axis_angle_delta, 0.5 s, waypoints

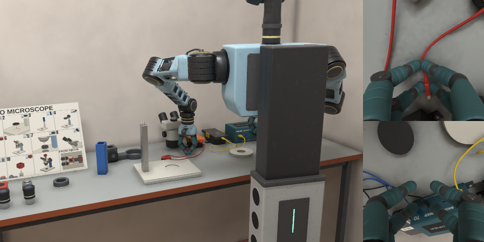R 506 -172 96, 30 -10 -95, 34 94 1, 18, tips 19 -17 131, 19 17 131, -19 17 131, -19 -17 131. L 504 182 17, 0 0 -100, 46 89 0, 0, tips 19 2 130, 19 -10 131, -19 -4 131, -19 15 131. Base. Camera -1159 584 607, 94 -21 -25, -22 -97 -1

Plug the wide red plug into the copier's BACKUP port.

right position: 0.0 0.0 0.0; gripper: 1.8; thumb: 0.0 0.0 0.0; index: 0.0 0.0 0.0; ring: 0.0 0.0 0.0
left position: -3.4 1.6 0.0; rotation: -0.21 0.79 -0.57 0.1; thumb: 0.0 -1.4 -0.8; index: 0.0 2.4 -1.3; middle: 0.0 2.4 -1.5; ring: 0.0 -2.4 -1.2
base: 0.0 0.0 0.0
